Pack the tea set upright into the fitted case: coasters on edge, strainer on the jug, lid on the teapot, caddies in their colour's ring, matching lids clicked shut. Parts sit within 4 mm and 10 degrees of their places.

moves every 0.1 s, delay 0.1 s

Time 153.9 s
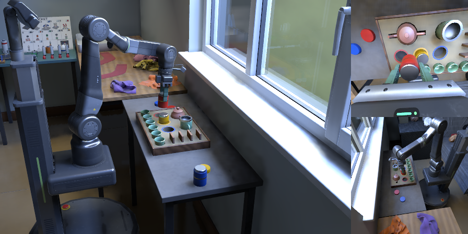C525 R486683691492600496528499404050e419585651

R490530516501500501500
R496520506
R499509500
hold
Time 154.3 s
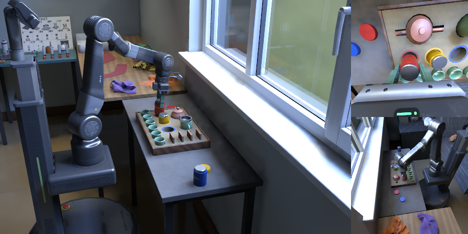C525 R484693695491600497528500404050e422586655

hold
hold
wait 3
R500500498
hold
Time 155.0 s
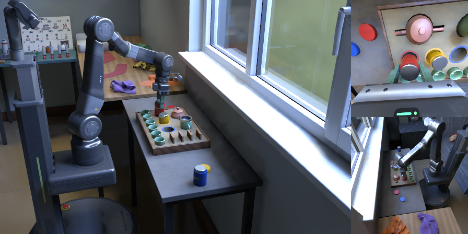C525 R484693695491600497528500404050e422586655

hold
hold
R500501500
R501503500500500501500
R501505500
